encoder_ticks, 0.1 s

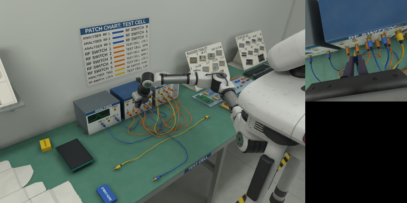R joints 35 101 -94 87 81 -72 54, 898 81 915, 42 0 -91, 1 -100 0, 13. Torso joints 587. Base. Camera -65 755 1666, 66 -54 -52, -62 -78 2
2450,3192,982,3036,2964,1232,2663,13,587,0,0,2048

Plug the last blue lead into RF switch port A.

2448,3188,981,3030,2962,1234,2661,0,587,0,0,2048
